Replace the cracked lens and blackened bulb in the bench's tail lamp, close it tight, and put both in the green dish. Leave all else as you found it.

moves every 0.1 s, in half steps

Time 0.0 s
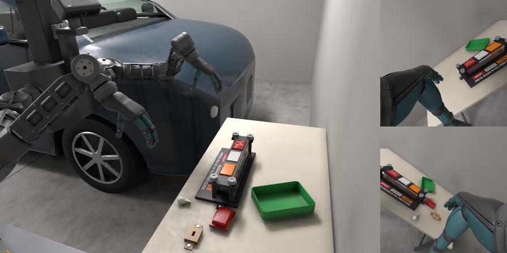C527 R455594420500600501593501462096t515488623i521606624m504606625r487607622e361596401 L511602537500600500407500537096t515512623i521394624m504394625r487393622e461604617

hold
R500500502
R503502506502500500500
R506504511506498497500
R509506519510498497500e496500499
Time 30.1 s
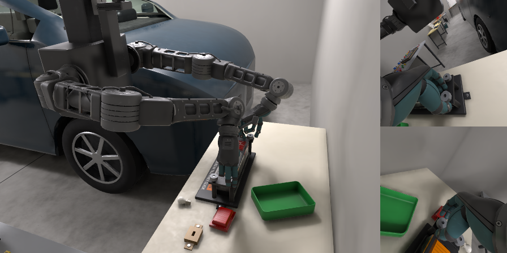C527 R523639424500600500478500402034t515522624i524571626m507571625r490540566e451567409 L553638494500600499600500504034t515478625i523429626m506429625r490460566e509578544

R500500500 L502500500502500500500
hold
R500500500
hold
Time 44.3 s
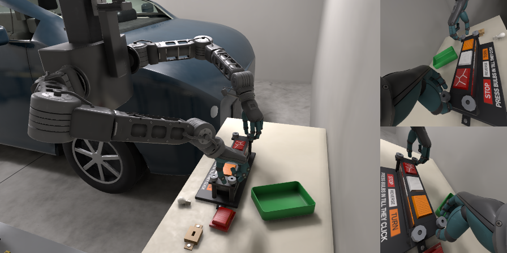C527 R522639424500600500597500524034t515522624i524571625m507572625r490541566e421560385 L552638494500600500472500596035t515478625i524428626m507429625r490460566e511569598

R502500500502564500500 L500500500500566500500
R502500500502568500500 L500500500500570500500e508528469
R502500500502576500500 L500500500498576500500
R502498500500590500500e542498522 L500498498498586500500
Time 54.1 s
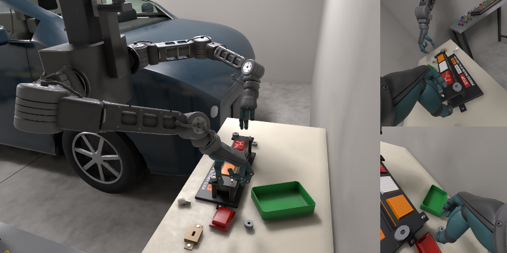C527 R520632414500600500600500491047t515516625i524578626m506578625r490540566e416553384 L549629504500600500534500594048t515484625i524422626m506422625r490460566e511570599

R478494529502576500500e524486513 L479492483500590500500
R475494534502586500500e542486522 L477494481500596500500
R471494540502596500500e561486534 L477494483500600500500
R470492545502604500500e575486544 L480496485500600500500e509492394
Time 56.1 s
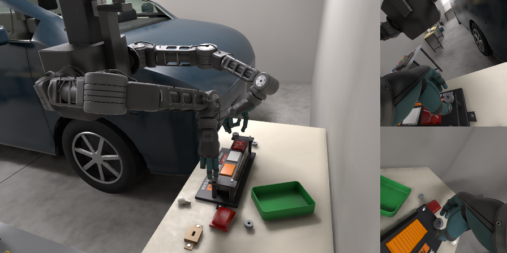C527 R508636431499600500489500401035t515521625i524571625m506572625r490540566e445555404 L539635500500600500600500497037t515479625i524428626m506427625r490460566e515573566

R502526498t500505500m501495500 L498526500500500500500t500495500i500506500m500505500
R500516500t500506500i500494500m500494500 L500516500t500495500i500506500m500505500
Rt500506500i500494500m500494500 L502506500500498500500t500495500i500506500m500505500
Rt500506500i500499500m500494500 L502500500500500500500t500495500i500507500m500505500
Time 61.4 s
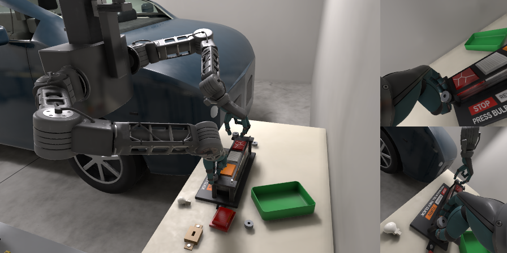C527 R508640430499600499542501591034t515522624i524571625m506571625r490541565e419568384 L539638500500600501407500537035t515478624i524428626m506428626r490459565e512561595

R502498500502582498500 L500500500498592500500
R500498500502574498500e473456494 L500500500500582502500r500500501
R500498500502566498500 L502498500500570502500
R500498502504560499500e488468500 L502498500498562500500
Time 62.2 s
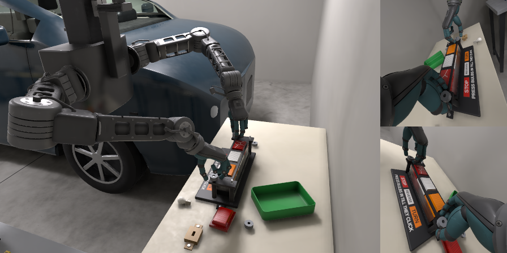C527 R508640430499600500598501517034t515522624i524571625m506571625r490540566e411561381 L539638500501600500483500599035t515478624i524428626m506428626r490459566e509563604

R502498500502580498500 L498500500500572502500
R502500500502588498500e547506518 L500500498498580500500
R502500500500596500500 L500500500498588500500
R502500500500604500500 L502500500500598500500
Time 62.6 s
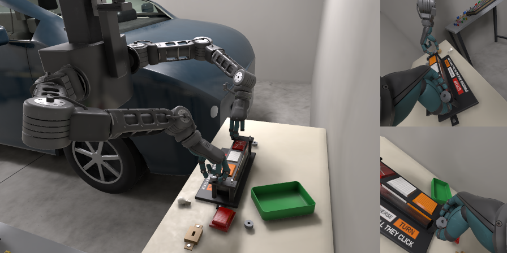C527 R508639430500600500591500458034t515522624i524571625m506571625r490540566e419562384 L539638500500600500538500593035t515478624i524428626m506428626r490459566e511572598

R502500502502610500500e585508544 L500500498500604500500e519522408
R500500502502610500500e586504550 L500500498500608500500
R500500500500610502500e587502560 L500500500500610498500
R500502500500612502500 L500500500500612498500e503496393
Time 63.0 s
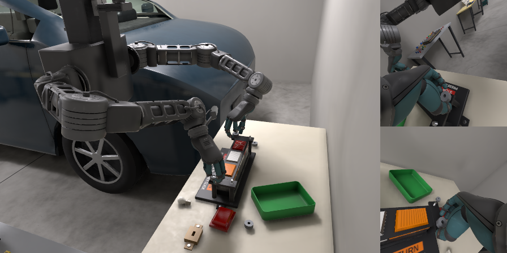C527 R509639430500600500535500406034t515522624i524571625m506571625r490540566e436564394 L539638500500600500591500541035t515478624i524428626m506428626r490459566e515575578

R498502502500600502500 L502500500500598500500
R498500502500558502500 L502498500502558500500e496488442
R498502500500520500500
hold
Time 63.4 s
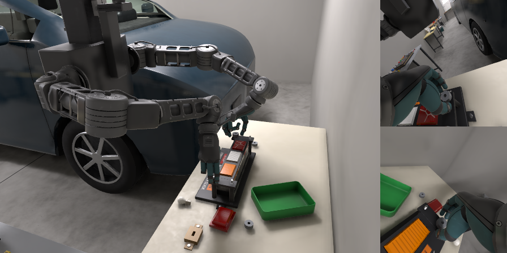C527 R509639430500600500489500401034t515522624i524571625m506571625r490540566e444567401 L539638500499600500600501497035t515478624i524428626m506428626r490459566e514574565

hold
Rt500505500i500496500m500495500 Lt500495500i500506500m500505500
L500500500500502500500
Ri500496500m500494500 Lt500495500i500506500m500506500
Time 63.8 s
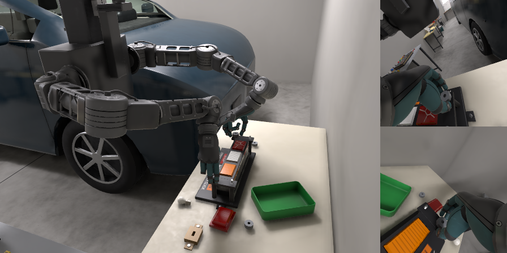C527 R509639430500600500489500401027t515526624i524568625m506567626r490540566e444567400 L539638500500600500600500496027t515474624i524433626m506432626r490459566e514574565

Rt500504500i500496500m500494500 L500500500500500500500t500496500i500506500m500506500
Rt500504500i500496500m500494500 Lt500496500i500506500m500506500
R500500500500502500500t500504500i500496500m500494500 Lt500501500i500507500m500503500
Rt500499500i500496500m500500499 Lt500496499i499503499m500502499
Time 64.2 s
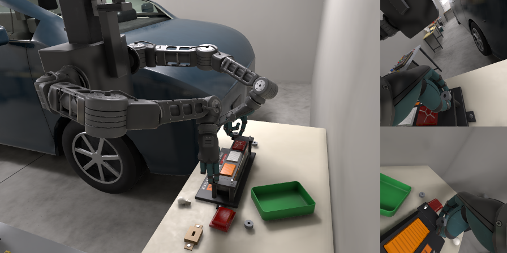C527 R508639430500600500489500401020t515528625i524564625m506562626r490540566e444567401 L539638500500600500600500496021t515473625i524438626m506436626r490459566e514574565

R502500502500492500500t500504499i499499500m500497499 L502500502500492498500t501490498i499504498m500504498r500500498
R502500502500454500500t501510497i499498499m500495497r500500498 L502502502500456498500t501484496i498506497m500507497r500500497
R502500500500414500500t501514496i499496498m500492497r500500497e454474462 L502500500500416500500t501490497i499505498m500505497e503500578
R500498500500394500500t501510498m500494498 L500500500500394500500i499506498r500500497
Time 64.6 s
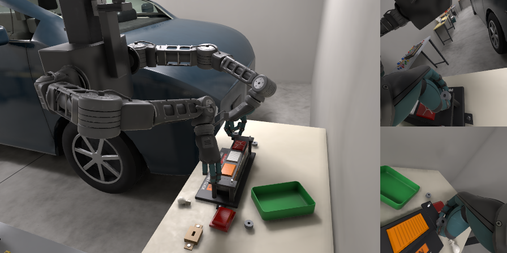C527 R508640430500600500519500402019t515529624i524564625m506562625r490541564e439564397 L539638500501600500597499526019t515471624i524437625m506437626r490459564e515574573

R502498500498390500500t501511498i499495499m499493498r500500497 L500500500500390500500t502490497m500506497r500500497e493492608
R502498500498390500500t501512497i499494499m499493497r500500497e418486449 L500500500500390500500t502488497i499507498m500507498
R502498500498390500500t500514496m500492497 L500500502498392500500t502486496r500500497
R500498500500394500500i499494498m500493497r500500497e418496461 L500500502498400500500i498507498m499507498
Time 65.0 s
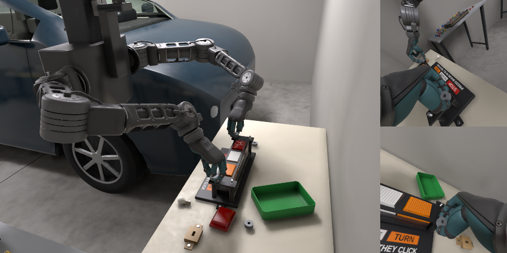C527 R509640430499600500583501444018t516529624i523564625m506561626r490541561e423561386 L539638500501600501550499586019t515471624i525438625m507437625r490459560e512571594

R500498500500402500500 L500500502498410500500r500499497e480464559
R500498502500412500500r500501497 L500500502500420500500r500499497
R500500502500420500500e466488489 L502500502500426500500
R500500500500428500500 L502502502500434500500
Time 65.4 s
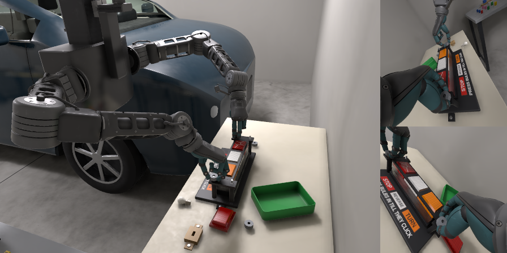C527 R508640430499600500600501506018t516530624i523565625m506562626r490541557e412560382 L539638500500600500494500600019t515471624i524438625m506437625r490458557e509563603

R500500500500436500500i499493498r500501499 L500502502500438500500m500507497r500499499e495466505
R500500500500440500500 L500502502500440500500
R500500502500442500500e502526498 L500502502502440500500
R500500500498440500500 L500502502502436500500
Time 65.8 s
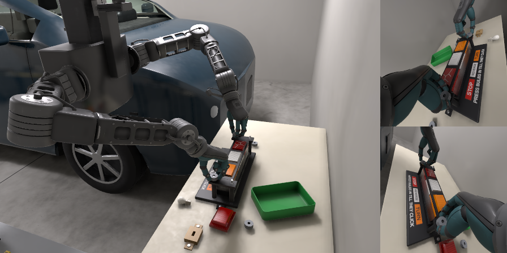C527 R509639430500600500588500548018t516530624i523565625m506562626r490542556e412561382 L539638500500600500453500588018t515470624i524438625m506437625r490457556e508557603

R500500500498432500500 L502502502500426500500
R500500500500424500500t499512496m500492497r500501499 L502502502500416500500
R498500500500418500500 L502502502500408500500
R498502500498410500500 L502500502500400500500e520508430
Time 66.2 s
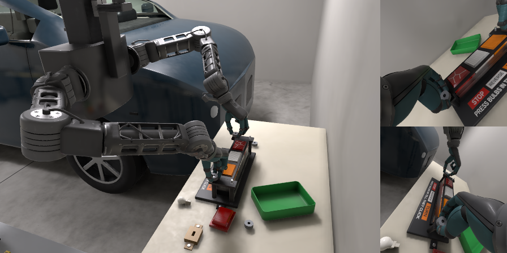C527 R509639430500600500552500585018t515530624i523565625m506562626r490543556e416569383 L539638500500600500413500549018t515471624i524437625m506437625r490457556e511559598

R498502500498400502500 L500500502500394498500
R498502500498392502500 L502502500502390498500e518506400
R498502500498390500500e588514552 L502500500502388500500
R498502500498390500500 L500500500502388500500
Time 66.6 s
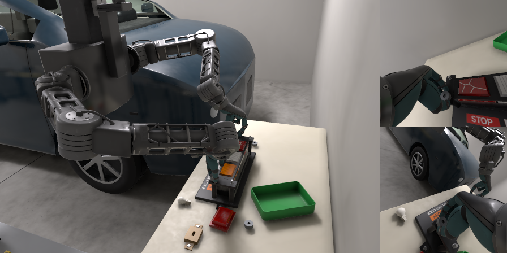C527 R509639430500600501481500598018t514530624i523564625m506562626r490543555e432573391 L539638500500600500403500474019t515472624i524439625m506438625r490457556e514561580

R498502500498388500500e584492567 L500500500500388500500e502528415
R498502500498404502500 L498500500500406500500
R498500500498446502500 L498500500500446500500
hold
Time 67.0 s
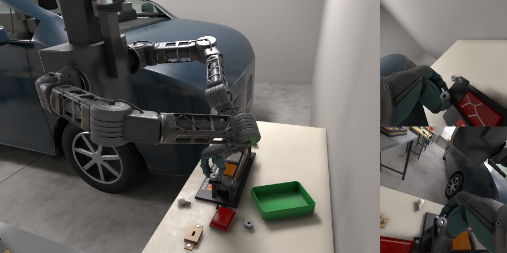C527 R509639430500600501427499568018t515529624i523564625m506561625r490543555e445573402 L539638500500600500437500422019t514472624i524439625m506438625r490457556e515566566

hold
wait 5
R498502498t500509498i500497499m500496498 L498502500t502491498i499504499m500503499
Rt500501500i500499500m500499500 L498502500500502500500t500499500i500501500m500501500
Rt500498500i500502500m500502500 Lt500502500i500498500m500498500
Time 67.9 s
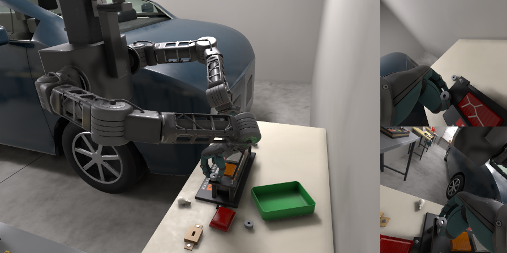C527 R509639430499600501426499568019t514528624i523564625m506562625r490543555e445573402 L539638500500600500438500422020t514472624i524438626m506437625r490457556e515566566

R498502498498508498500t500496500i500504500m500504500 L498502500500506500500t500504500i500496500m500496500
R498502498498544498500t500494500i500507500m500510500r500499502e472496472 L498502500500542500500t500506500i500491500m500492500r500501502
R500500500500584500500m500510499r500499505 L500500500500582500500t500506500i500491500m500493500r500501505e502474554
R500498498502606500500t501498500m500506499r500499505 L500500502500606500500t501502500i500495500r500502506
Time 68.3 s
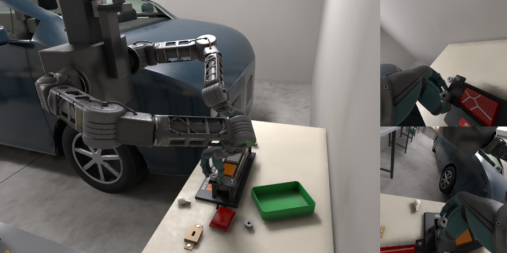C527 R509640430500600499449500586032t514523624i523570625m506571625r490542558e440572397 L539638500500600500418500443033t514478624i524430626m506430625r490458558e515564572

R502498500502612498500m500501500r500499505 L500500500500610502500r500502506e494474586
R500500500502612498500r500499505e407492441 L498502500500610502500r500501505
R500498500504608497500r500499505 L498498500500610500500e483488593
R500496500504602497500r500499503 L500498502500606500500r500500502
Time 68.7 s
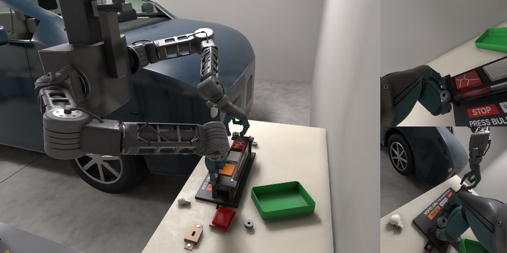C527 R509640430499600499525501597034t515522624i523571625m506572625r490541564e423570385 L538638500500600501402500519035t515478624i524428626m506429625r490460565e513560591

R500496500504594497500 L500500502498600500500r500500501e478490576
R500498500502582498500 L500500502498592502500
R500498500502574500500e473454494 L502498500498582502500
R500498502502566500500 L504500499500572500500
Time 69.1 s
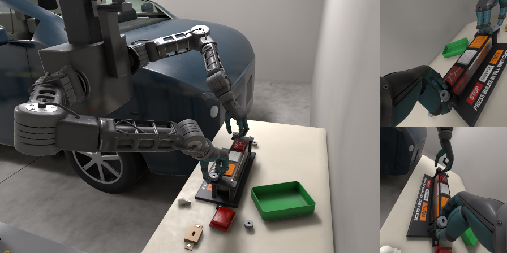C527 R508640430500600500576501565034t515522624i523571625m506572625r490540566e413563382 L538638500500600501435499576035t515478624i524428626m506429625r490460566e509558602

R500496502502562500500 L502500500500566500500
R498500502502560500500e498482502 L500500500500562500500
R500500502502560500500 L502498500498558500500e501522506
R502500500500562500500 L502500500498560500500e505550503
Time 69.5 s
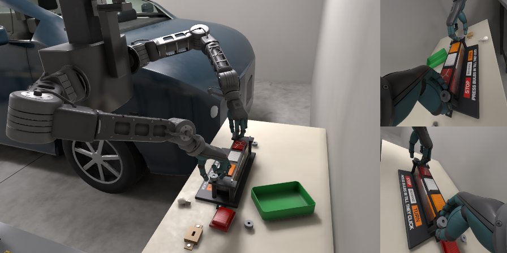C527 R508640430499600500596501527034t515522624i523571625m506572625r490540566e412558382 L539638500500600500474500596035t515478624i524428626m506429625r490460566e508559604

R502498500500570500500 L500502500500566502500
R502498500502580498500 L498500500500574500500
R502500500502590498500e545510516 L498498498500582500500
R502500502502596500500 L498500500500588500500
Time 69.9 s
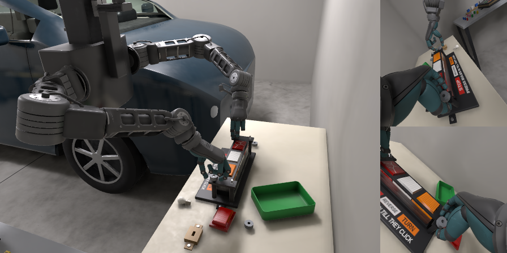C527 R508639430500600500596500472034t515522624i523571625m506572625r490540566e417559384 L539638500500600501524499597034t515478624i524428626m506429625r490460566e510569601

R502500500500604500500e580500539 L502498498498598500500
R502500500500610500500 L502500498498604500500e520522410
R500500500500612500500 L500500498500608500500
R500500502502612500500 L500500500500610500500e510504389
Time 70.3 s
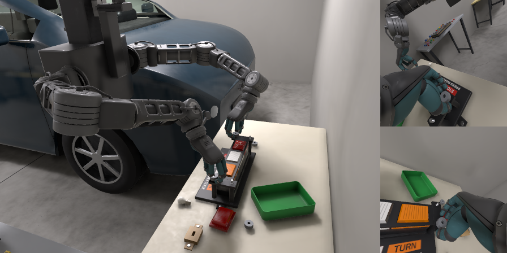C527 R509639430500600500550500413034t515522624i523571625m506572625r490540566e433560392 L539638500500600500582500557034t515478624i524428626m506429625r490460566e514574584

R498504502502610502500 L500502500502612500500e502494387
R498502502502594502500 L500500500502596498500
R500502500500554502500 L500498500502554498500
R498502500 L500502502
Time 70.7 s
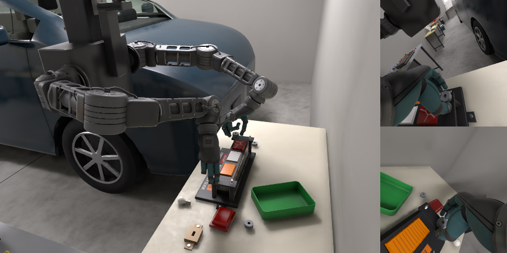C527 R509639430500600500490500401034t515522624i523571625m506572625r490540566e444565401 L538638499500600499600500497034t515478624i524428626m506429625r490460566e515574566

L501502504502502500500
hold
hold
hold
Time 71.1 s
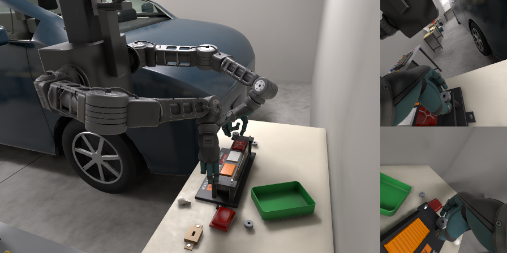C527 R508639430500600500489500401034t515522624i523571625m506572625r490540566e444565401 L539638500500600500600500496034t515478624i524428626m506429625r490460566e514574566

Rt500503500i500498500m500496500 Lt500497500i500504500m501503500
R500500500500502500500t500505500i500496500m500495500 Lt500496500i500506500m501505500
Rm500495500 Li500506500
R502500500500500500500t500504500i500496500m500495500 Lt500497500i500506500m500505500
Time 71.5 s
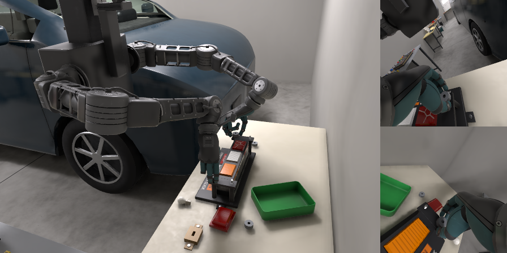C527 R509639430500600500488500401025t515527624i523567625m506566625r490540566e444565401 L539638500500600500600500496026t515474624i524434626m507433625r490460566e514574566

Rt500504500i500496500m500495500 Lt500497500i500506500m500505500
Rt500504500m500495500 Lt500497500i500506500m500505500
Rt500499500i500496500m501500500 Lt500501500i500506500m500505500
R500500500500492500500t500503499i501500500m500498499 L500500500500492500500t500498499i499502499m499501499
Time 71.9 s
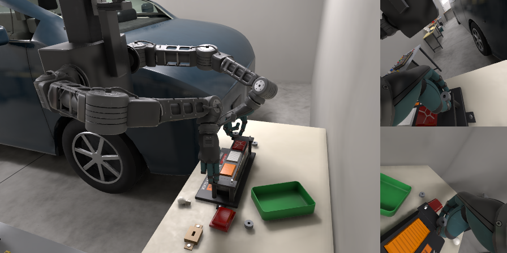C527 R509639430500600500489500401022t515527625i523564625m506564626r490540566e444565401 L538638500500600500600500497021t515474624i524440626m507438626r490460566e514574566

R500500500500456500500t501509498i500498499m500496498r500500499 L502500500500456498500t500491498i499504498m499503498r500500498e504492540
R500500500500416500500t501514496i499496498m500493497r500500497e452472460 L502500500500416498500t501485496i498505497m499505497r500500497
R500498500498394498500t501515496i499494498 L500498500500394500500i499507498m500506498
R500498500498388498500r500500497 L500498500498388500500t502487497m500507498r500500497e493494610
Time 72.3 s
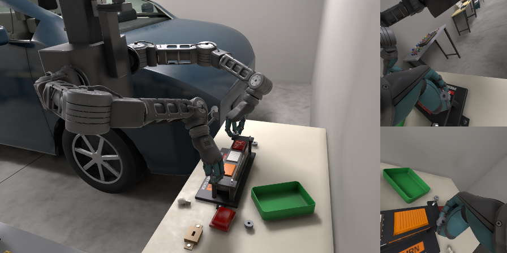C527 R508640430500600500547500412019t515530624i524564625m506563625r490540563e436561394 L538638500500600501585499553019t514472624i524440625m506437625r490460563e515573579

R502498500498390500500m500493498r500500497 L500498500498390500500i499507498r500500497
R502496500498390500500e415488454 L500500500500394500500e481476596
R502498498500394500500r500500497 L502500500500400500500t503487497m500507497r500500497
R500498500500400500500 L502500502498408500500e482462557
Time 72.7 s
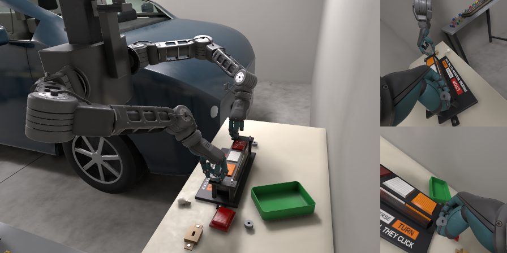C527 R508640430499600500595501469018t516530624i524564625m507562625r490540559e419559385 L539638500500600501528499596018t514472624i524440625m506437625r490460559e511569598

R500498500500412500500t500513496r500501497 L500500502498418500500r500499497
R502498500500422500500 L501500504500426498500
R500498500500430500500 L501500504500434498500
R500498500500436500500r500501499 L501500504500438500500r500499499
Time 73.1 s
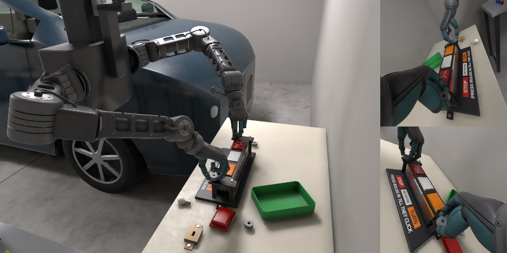C527 R508639430500600500597500524018t516530624i524565625m507563626r490541557e412558382 L539638500500600500477500597018t515471624i524439626m506436625r490459557e509560604

R502498500500440500500 L500500502502440500500
R502498500500442500500e497522496 L500502502502442500500
R500500500500442500500 L501502504502438500500t503489497i498509497m499509497r500499499
R500500500498436500500 L501500504500430498500
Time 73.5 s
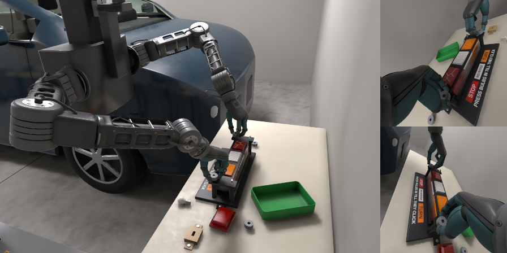C527 R509639430500600500579500561018t516530624i524565625m507563626r490542556e412562382 L539638500499600500438500579018t515470624i525439626m506436625r490458556e508555602

R500500500498428500500m499493497r499501499 L500500502502420498500
R498500500498418500500 L500500502502408498500
R498500500498410502500 L500500502502400500500e519504437
R498500500498400502500 L500500502500394498500
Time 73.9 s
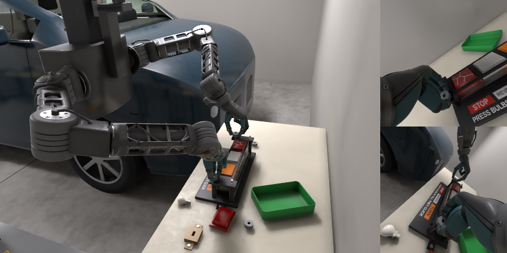C527 R509639430500600500531500595018t516531624i524565625m506563626r489543555e419569384 L539638500499600500403499525018t517471624i525439626m506437625r490457555e511557594

R498500502500394502500t499511497i499492498e583518543 L500500502502390498500e517506409
R498502502500390500500 L498500502502388500500t500488497m500507497
R498500500498388500500e589504560 L498500500502388500500e508520402
R496502501496388501500 L498500500502390500500
